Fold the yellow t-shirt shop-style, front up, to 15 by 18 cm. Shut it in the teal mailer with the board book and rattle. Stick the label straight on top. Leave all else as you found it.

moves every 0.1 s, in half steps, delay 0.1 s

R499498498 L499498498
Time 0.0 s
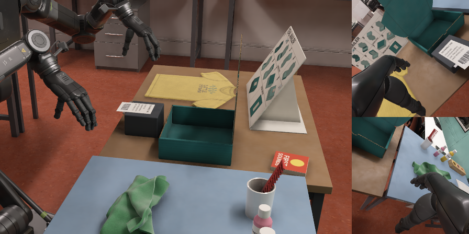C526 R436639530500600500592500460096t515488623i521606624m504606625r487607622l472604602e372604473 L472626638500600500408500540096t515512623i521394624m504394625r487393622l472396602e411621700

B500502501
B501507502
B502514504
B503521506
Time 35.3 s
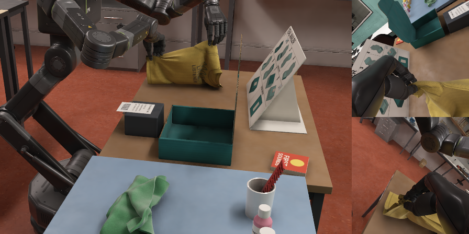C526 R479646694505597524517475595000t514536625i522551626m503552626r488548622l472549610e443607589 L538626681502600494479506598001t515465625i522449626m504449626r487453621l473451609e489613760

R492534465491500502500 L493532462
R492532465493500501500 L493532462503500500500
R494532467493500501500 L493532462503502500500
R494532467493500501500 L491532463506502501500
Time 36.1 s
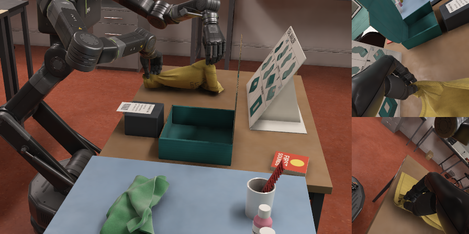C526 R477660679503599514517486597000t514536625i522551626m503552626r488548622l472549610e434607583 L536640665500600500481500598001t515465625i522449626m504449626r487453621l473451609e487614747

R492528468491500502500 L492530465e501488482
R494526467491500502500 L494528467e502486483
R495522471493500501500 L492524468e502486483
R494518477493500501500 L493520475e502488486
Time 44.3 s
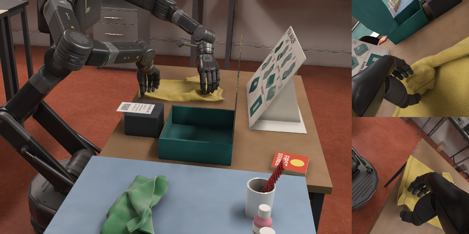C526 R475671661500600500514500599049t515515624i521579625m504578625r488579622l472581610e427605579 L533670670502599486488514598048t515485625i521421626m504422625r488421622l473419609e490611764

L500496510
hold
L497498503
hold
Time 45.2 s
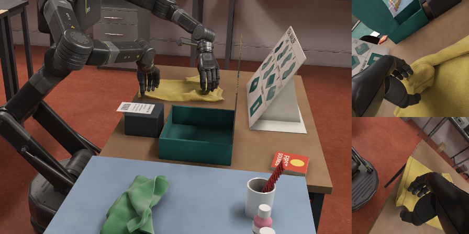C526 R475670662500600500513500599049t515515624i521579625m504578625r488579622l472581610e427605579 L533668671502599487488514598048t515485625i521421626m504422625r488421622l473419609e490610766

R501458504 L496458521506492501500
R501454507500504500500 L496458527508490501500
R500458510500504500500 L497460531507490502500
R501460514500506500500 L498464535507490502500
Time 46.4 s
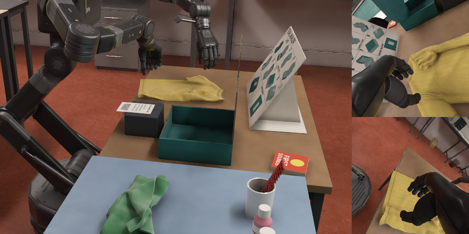C526 R476650671500600500524500597049t515515624i521579625m504578625r488579622l472581610e433599580 L533651694501600499469501595048t515485625i521421626m504422625r488421622l473419609e491595786

hold
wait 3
L498498501
R497500500
hold
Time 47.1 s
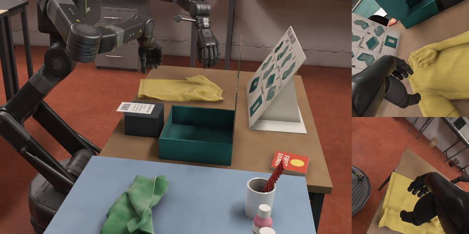C526 R476650672500600500525500597049t515515624i521579625m504578625r488579622l472581610e434599581 L533651696500600500468500595048t515485625i521421626m504422625r488421622l473419609e490594787

hold
hold
R500498510500498500500t500495500i500505500m500506500r500506500l500505500 L495502509t500498500i500501500r500503500l500503500
R502500522500496500500t500489500i500510500m500512500r500511500l501508500 L492508519500502500500t500493499i500504499m500501500
R502500537500492500500t500490500 L490516529500504500500t500497500i500503500r500502500l500501500
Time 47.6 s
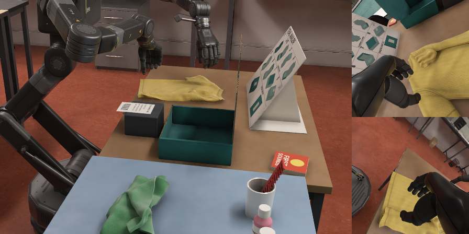C526 R476650672500600500525500597050t515514624i521580626m504579625r488580622l472582610e435599581 L533651696500600500468500595048t515485625i521421626m504422625r488421622l473420609e490595788

R502502544500492500500 L489520534t500497500i500502500r500501500l500501500
R502506550499490498500l500503499 L488524536500504500500t500495500i500503500m500502500r500501500
R503510552499490498500 L486526534500504500500t500499500i500501500m500500501
R503512552500490500500 L486530527498504501500t500502500m500502500
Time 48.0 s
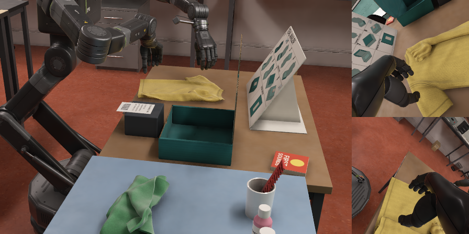C526 R477651681500600500519500598070t515505624i521589625m504590625r488589622l473589609e442602587 L531656703500600500470500595041t515480624i521425626m504423625r488424622l473422609e488597793

R503514549500490500500 L486530524500504500500i500499500
R504518546500490500500 L488534520
R502520544500490500500 L488534517
R501524540500492500500e528512534 L489534512e493510508
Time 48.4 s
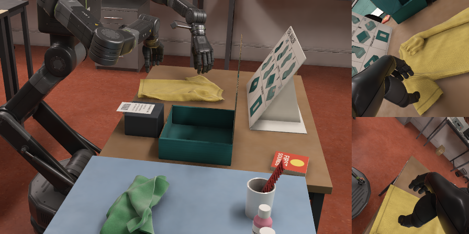C526 R478655691500600499512501599070t515504624i521589625m504590625r488589622l473591608e450606595 L528663708500600500473500596041t515481624i521425625m504424625r488424622l473422609e485600797

R502526537502494499500 L489532509
R501522527502494499500 L494524505
R499516521 L494520502
R499508511 L496508501
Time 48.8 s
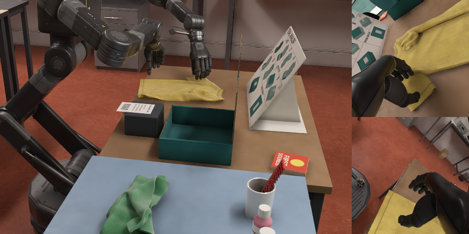C526 R479660699500600500506500600070t515504624i521589625m504590625r488589622l473591608e455609601 L527670710500600500473500596042t515481624i521425625m504425625r488424622l473422609e484602798

hold
hold
L499498498
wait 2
R499498498
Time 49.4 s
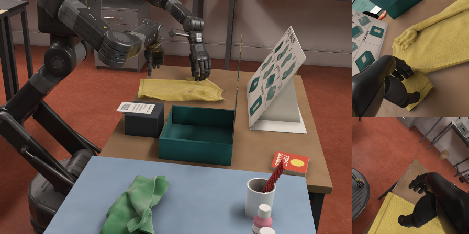C526 R479661700500600500506500600070t515504624i521589625m504590625r488589622l473591608e455610603 L527671710500600500473500596042t515481624i521425625m504425625r488424622l473422609e483603798

L497498497
R499498498
hold
R499498498
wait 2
L497500500
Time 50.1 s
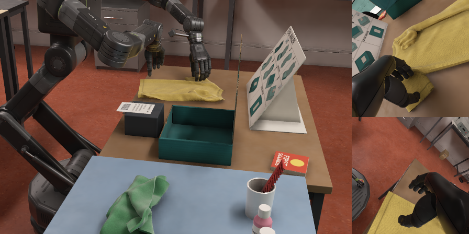C526 R479661700500600500506500600070t515504624i521589625m504590625r488589622l473591608e455610602 L527671710500600500473500596042t515481624i521425625m504425625r488424622l473422609e484603798

L497502500
L497506500
L497506500
L497506500
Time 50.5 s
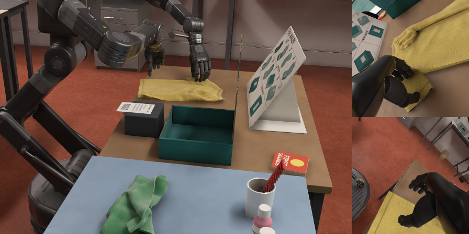C526 R479661700500600500506500600070t515504624i521589625m504590625r488589622l473591608e455610602 L526672710500600500473500596042t515481624i521425625m504425625r488424622l473422609e483604798

L497506500
L498504501
L497498500
hold
hold
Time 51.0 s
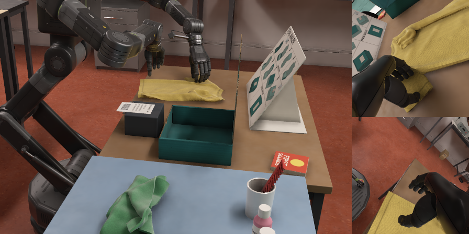C526 R479661700500600500506500600070t515504624i521589625m504590625r488589622l473591608e455610602 L526673710500600500473500596042t515482624i521425625m504425625r488424622l473422609e483604797

hold
hold
Li499499500
hold
L500500500
hold
L498502501
hold
L497504500i501500500m500500501
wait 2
L498504501
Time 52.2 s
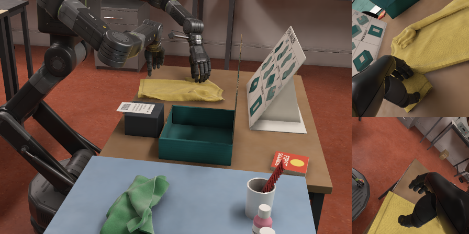C526 R479661700500600500506500600070t515504624i521589625m504590625r488589622l473591608e455610602 L526673710500600500473500596042t515482624i521425625m504425625r488424622l473422609e483604797

Lt500499500i500501500m500501500r500501500
Lt500495500i500505500m500505500r500505500l500504500
hold
Li500505500m500505500r500505500l500504500
Lt500496500i500505500m500505500r500505500l500504500
L497502500t500496500i500505500m500505500r500505500l500505500
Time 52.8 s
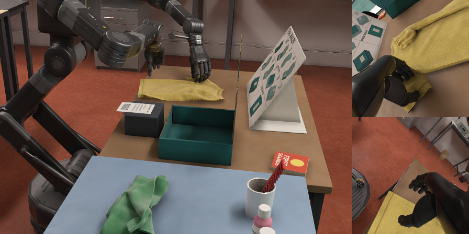C526 R479661700500600500506500600070t515504624i521589625m504590625r488589622l473591608e455610602 L526673710500600500473500596034t515479624i521430625m504430625r488430622l473426609e483604797

Lt500496500i500505500m500505500r500505500
Lt500495500i500505500m500505500r500505500l500505500
L498504501t500495500i500505500m500505500r500505500l500505500
Lt500495500i500505500m500505500r500505500l500505500
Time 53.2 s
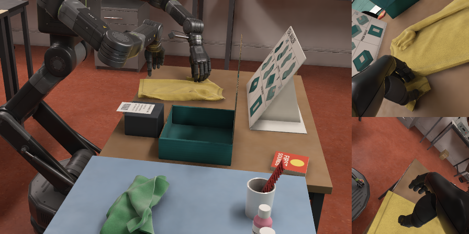C526 R479661700500600500506500600070t515504624i521589625m504590625r488589622l473591608e455610602 L526673709500600500473500596024t515475625i521436625m504436625r488436622l472432609e483604797

Lt500495500i500505500m500505500r500505500l500505500
Lt500495500i500505500m500505500r500505500l500505500
Lt500495500i500505500m500505500r500505500l500505500
Lt500494500i500505500m500505500r500505500l500506500
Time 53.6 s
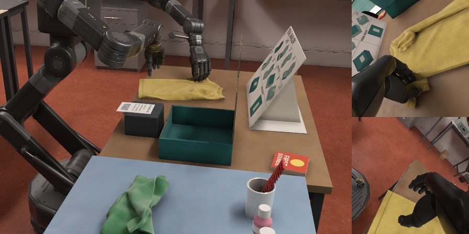C526 R479661700500600500506500600070t515504624i521589625m504590625r488589622l473591608e455610602 L527673710500600500473500596011t515469625i521442626m504443625r488443622l472439609e483604797

Lt500494500i500505500m500505500r500505500l500506500
L496502501t500494500i500506500m500505500r500505500l500506500
Lt500494500i500506500m500505500r500505500l500506500
L498504501t500494500i500506499m500505500r500505500l500506500
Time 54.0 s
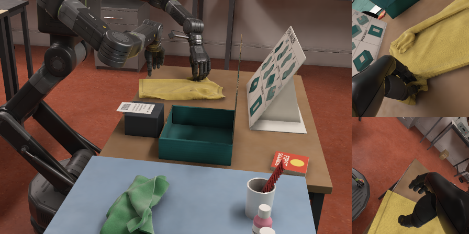C526 R479661700500600500506500600070t515504624i521589625m504590625r488589622l473591608e455610602 L526673710500600500473500596002t515464625i521447626m504448626r488448622l472445609e483604797

Lt500492499i500506498m500505499r500504500
Lt501492498m500502499
Lt501487496i499507497m501504498
L498504501t501483495i498509497
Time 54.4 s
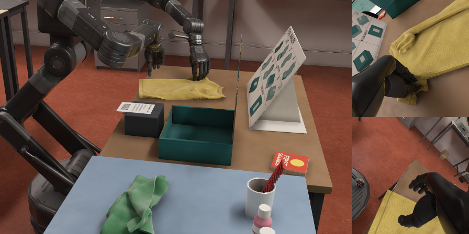C526 R479661700500600500506500600070t515504624i521589625m504590625r488589622l473591608e455610602 L527673710500600500473500596000t515463626i522449626m504450626r488453622l472451609e483604797

Lt501484495m501505498
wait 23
L499496498
L497492497501500502500
L498486494504500502500
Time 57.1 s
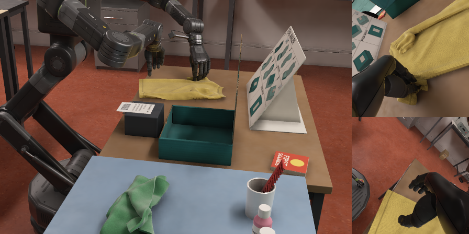C526 R479661700500600500506500600070t515504624i521589625m504590625r488589622l473591608e455610602 L526673710500600500473500596000t515463626i521449626m504450626r488453622l472451609e483604797

L499478493504500502500
L500472490506500501500
L500472487507502502500
L499472483510502502500
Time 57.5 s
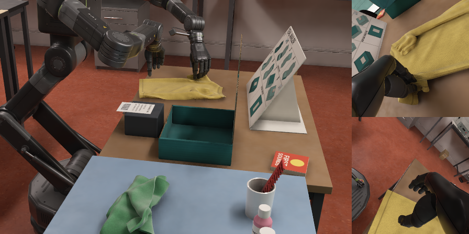C526 R479661700500600500506500600070t515504624i521589625m504590625r488589622l473591608e455610602 L527669708499600503473497596000t515463626i521449626m504450626r488453622l472451609e485602796

L501474482511502504500
L499476480513504503500
L500476477513504503500
L498478476511504501500
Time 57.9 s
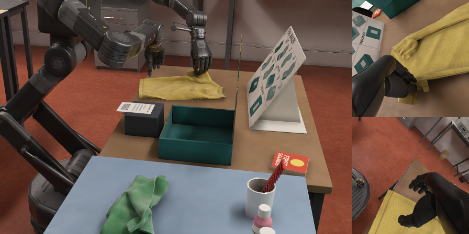C526 R479661700500600500506500600070t515504624i521589625m504590625r488589622l473591608e455610602 L527664705496599512475488596000t515463626i521449626m504450626r488453622l472451609e489598789

L500482474511504501500
L500486474513504503500
L500486474514504504500
L499488473514506504500
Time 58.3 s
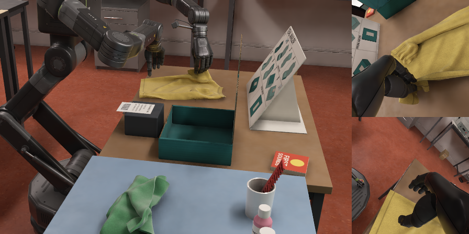C526 R479661700500600500506500600070t515504624i521589625m504590625r488589622l473591608e455610602 L527661700495598519478480596000t515463626i521449626m504450626r488453622l472451609e492596783

L498490476513506503500
L498492478510504500500
L499494486507502499500
L497496493
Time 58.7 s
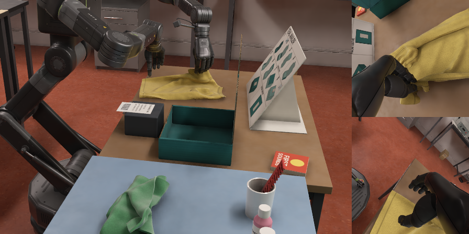C526 R479661700500600500506500600070t515504624i521589625m504590625r488589622l473591608e455610602 L527659695494596528482471594000t515463626i521449626m504450626r488453622l472451609e494594774

hold
hold
L498498501500500500500
hold
hold
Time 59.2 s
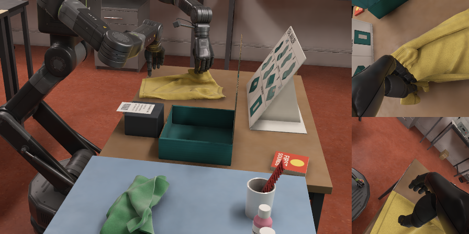C526 R479661700500600500506500600070t515504624i521589625m504590625r488589622l473591608e455610602 L527659694494595530482470594000t515463626i521449626m504450626r488453622l472451609e494593772

R501500502 L499496498
R507504505497500500500 L499492496497502500500
R509508508494500499500 L499488496496504498500
R512512508493500501500 L499486496494504499500
R511514507493500501500 L499484493494502499500
